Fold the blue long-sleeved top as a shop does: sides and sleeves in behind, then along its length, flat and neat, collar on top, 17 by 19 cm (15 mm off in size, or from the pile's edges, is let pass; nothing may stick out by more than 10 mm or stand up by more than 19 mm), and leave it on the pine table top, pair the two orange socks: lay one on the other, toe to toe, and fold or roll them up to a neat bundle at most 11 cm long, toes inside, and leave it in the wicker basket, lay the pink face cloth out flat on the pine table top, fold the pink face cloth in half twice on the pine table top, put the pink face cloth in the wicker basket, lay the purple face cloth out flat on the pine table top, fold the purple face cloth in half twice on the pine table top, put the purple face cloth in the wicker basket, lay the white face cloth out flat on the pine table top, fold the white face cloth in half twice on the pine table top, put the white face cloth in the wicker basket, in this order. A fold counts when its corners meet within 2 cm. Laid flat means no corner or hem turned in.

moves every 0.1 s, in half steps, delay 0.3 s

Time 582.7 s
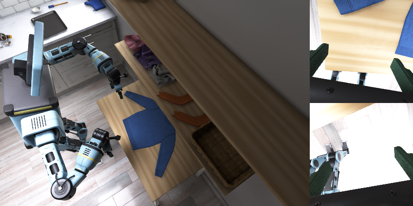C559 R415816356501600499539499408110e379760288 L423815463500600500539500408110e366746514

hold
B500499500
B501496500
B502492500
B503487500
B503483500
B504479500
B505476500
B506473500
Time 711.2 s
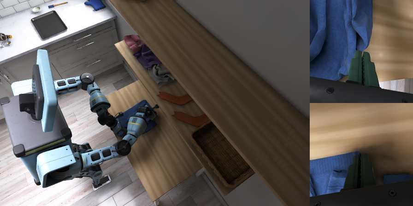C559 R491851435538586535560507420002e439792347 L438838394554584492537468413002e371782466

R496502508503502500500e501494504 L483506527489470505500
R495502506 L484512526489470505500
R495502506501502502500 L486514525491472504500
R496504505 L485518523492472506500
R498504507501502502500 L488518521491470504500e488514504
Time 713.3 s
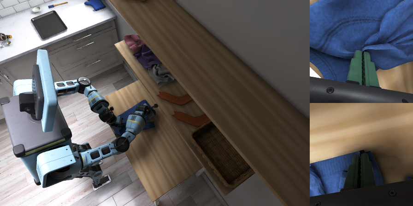C559 R488854440536586537555512417006e436792352 L428851411537593507592464487006e360798468

R495506504500500500503 L500496500500500500505
R495508504 L498492501
R496504501500500500504 L498488504500500500505
R497488500 L498476504
R498472497500500500504 L498466501500500500505
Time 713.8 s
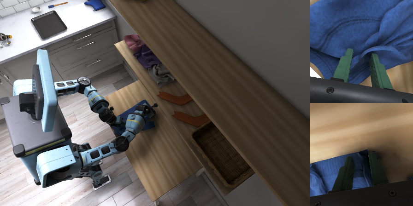C559 R488854441536586537555513417026e436792353 L428851411537593507592464487030e360798468

R498456497 L497456500
R495452496498500501507 L496454501501502502508
R492458489494494502500 L494460505504514505500e509470513
R486468481489488505507 L490468507507528510508e509464519
R482474469486488508500 L488472511508536511500e505466521
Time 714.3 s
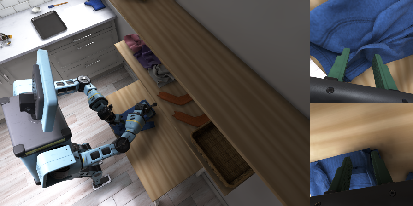C559 R486849441536586537555513417034e438791350 L427843412537593507592464487040e360795470

R477476458486488508507 L485472513508536511508e501468522
R474476447486488508500 L481474519510536510500e497468522
R471476440486488505508 L480476520510536510508
R468480436486486505500 L479478523509536513500
R467480435486486508507 L479478523509536513508
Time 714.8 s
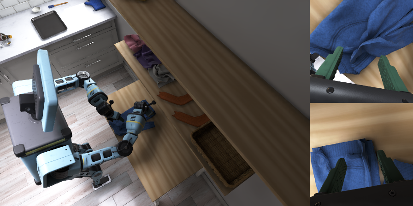C559 R482840434529591531561507421055e443788344 L424834414531595505588473462064e362786475

R467478438486488508500e517486453 L478478524508536511500
R466478440486488508510 L478480524508536511508
R467478445486486508500 L479480523505532511500
R466478446487486509510 L478482521503528510507
R464478447489486508500 L478482524503528510500
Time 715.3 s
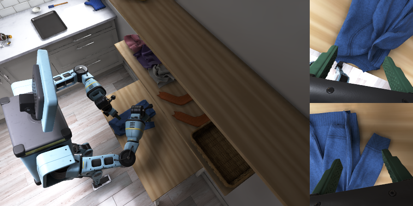C559 R473834417521595522570501429070e448786329 L418827420523597504571486431080e360778481

R465478449490484507510 L477482522503528510508
R462478448489484508500 L475482523503528510500
R461478447489486508510 L474484526503528510507
R461478447489486508500 L473486527503526510500e480478520
R462480451490486507500 L476486525501524509500e481478519
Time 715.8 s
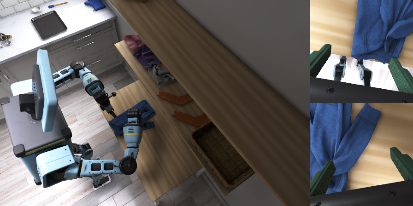C559 R464827402512598514579499439100e450783318 L412822426515599502549494413103e356773486

R476488470494492505500 L486492515502516506500
hold
L500500500
hold
R504502502500498500486
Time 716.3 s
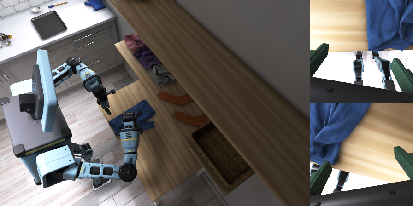C559 R454822389505600506586499449110e451781310 L406819433507600501529499404110e351768491

R528512514506486498500
R554524530510476497472e500498507
R562532534512472496500e501500512
R562534537514470495460
R555536534514470495460
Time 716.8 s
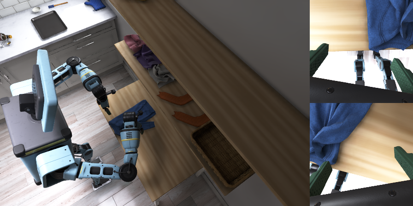C559 R456823390504600506587499451110e451781311 L406818433507600502528500404110e351768491

R552536534514470495460 L500498500
R549538533512470496466
R546542536513472498471
R544546537513474498500
R543550538513476498490
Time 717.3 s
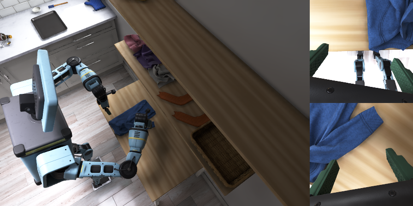C559 R473833400503598520598501480076e451783315 L406818433507600502528500404110e351768491

R539550536514476499500
R531550532514476499495
R518544521512480499500
R508536511509486499500
R504528505
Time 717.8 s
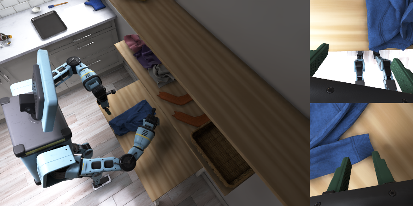C559 R485845410497595532600501505037e448787326 L406818433507600502528500404110e351768491

R498526501
R500522500
R500516500
R500508500
hold
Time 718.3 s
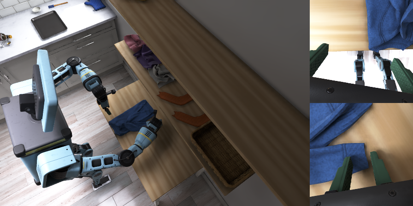C559 R487855413494593537599500516032e445791332 L406818433507600502528500404110e351768491

hold
hold
R497502500500500500493
R496502501500500500487
R494502499
R496502498499500498494
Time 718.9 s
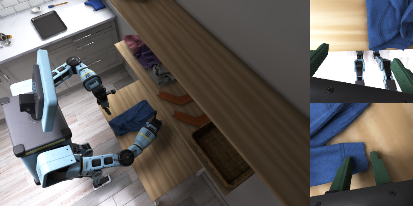C559 R487857413494592538599500516032e445791333 L406819433507600502528500404110e351768491

R496504498
R496504498500500500495
R493502498
R494504499498500501495
R494504499
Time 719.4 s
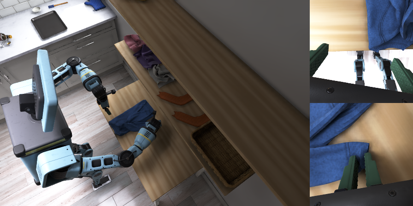C559 R486857413495593537599499516013e445792331 L406818433507600502528500404110e351768491

R494502499
hold
hold
hold
R496482501502498496500e507490482
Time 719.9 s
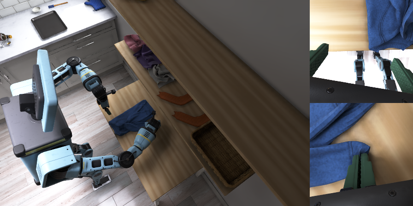C559 R485857413494593537599500516002e445792330 L406819433507600502528500404110e351768491

R492462503505496489500
R493454508506494488500
R491458511505494489500
R491460519503492488500
R488466524503488483500
R482472533501482482500
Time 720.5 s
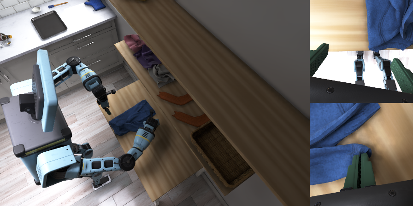C559 R484850413499592539598493519002e447790325 L406818433507600502528500404110e351768491

R477472544503480480500
R473472554503480480500
R469478560503478480500
R469486560502478479500
R471494558502480479500
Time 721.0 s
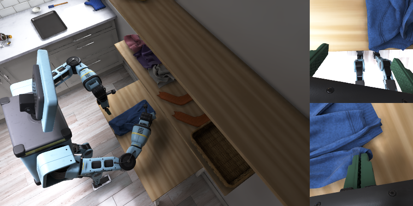C559 R479841422508590542592478531002e448787326 L406818433507600502528500404110e351768491

R470504561503480480500e489496545
R471514566503482480500e483498552
R473520564502482479500e479504553
R476524559502482479500
R488524541501484482500
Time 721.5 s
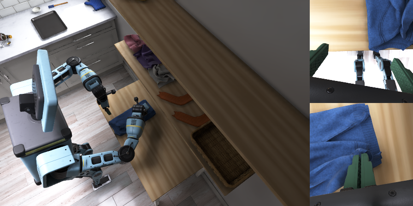C559 R472838436515588546580462547002e445786337 L406818433507600502528500404110e351768490

R498524524501488484500
R504528512502492489500
R508530507501496494500
R510530503500498497500
R510528503500500497500
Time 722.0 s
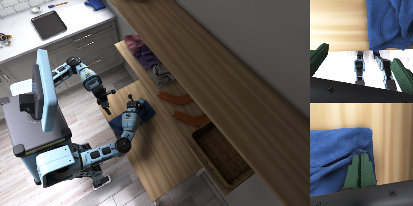C559 R467844451523583550562447558002e440788349 L406818433507600502528500404110e351768490

R506518501500500497500
hold
hold
hold
R486474501501496502500 L488498511500504500500
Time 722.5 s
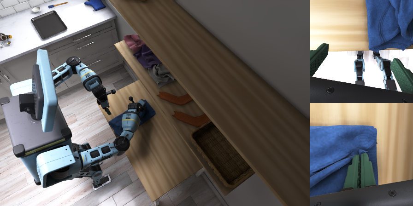C559 R469851453525582551559445559002e437791351 L406818433507600502528500404110e351768490

R470450502500492503500 L477496522500508500500
R462448505500490503500 L473494527500508500500
R459460508498490504500 L473496527500508500500
R457476509497488502500 L476498525500510500500
R451488511498484501500 L477496522501510502500
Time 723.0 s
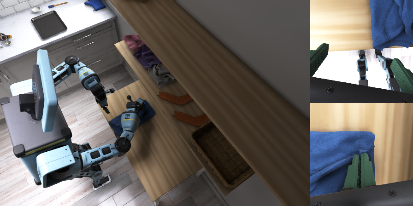C559 R464844453523582552557445561002e439789349 L402818436507600502525500403110e348768493

R442498515499482498500 L473496524501510502500
R435502520498480497500 L473494527500510500500
R432504522495478496500 L474496526500512500500
R438506520495478496500e490494524 L478496521501512502500
R459506515498484497500 L485498513501510502500
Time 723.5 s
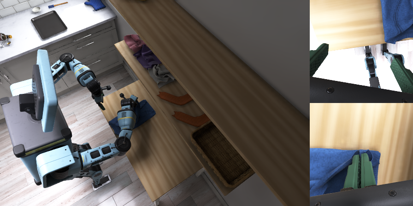C559 R450840456515583554548447570002e440788350 L395817443507600502516500401110e339766497

R480508507500492500500 L493498508500508500500
R503510500502508506500
R524514495504524509500
R540516491505530511500
R547518490504530509500
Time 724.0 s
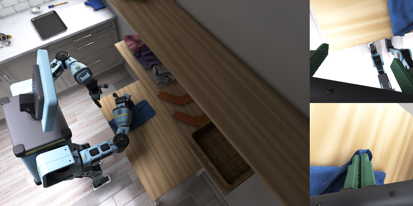C559 R439842460509584553537448577002e437787354 L391816447507600501506501400110e331765500

R546516491506528508500
R541516492505524506500 L502502499500496500500
R540516493505522506500 L504502495500494500500
R540514493505520504500 L509502491500494500500
R541516492505518504500 L512502486500492500500
